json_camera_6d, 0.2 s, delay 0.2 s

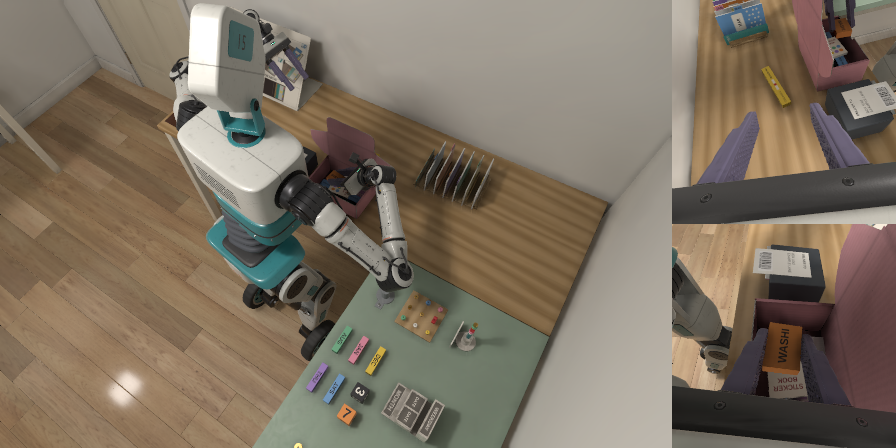R 1 -161 1563, -54 -7 84, 64 -68 36, 40. L -138 -519 1642, 62 74 26, -66 67 -35, 64. Base. Camera 1382, -6 -51 -86
{"right": {"position": [0.001, -0.161, 1.563], "rotation": [-0.544, -0.729, -0.415, 0.639, -0.680, 0.359], "gripper": 0.040}, "left": {"position": [-0.138, -0.519, 1.642], "rotation": [0.434, -0.045, -0.900, -0.657, 0.668, -0.351], "gripper": 0.064}, "base": [0.000, 0.000, 0.000]}

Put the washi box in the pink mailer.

{"right": {"position": [0.005, -0.159, 1.580], "rotation": [-0.543, -0.730, -0.416, 0.640, -0.680, 0.358], "gripper": 0.030}, "left": {"position": [-0.139, -0.519, 1.642], "rotation": [0.435, -0.047, -0.899, -0.656, 0.668, -0.353], "gripper": 0.064}, "base": [0.000, 0.000, 0.000]}
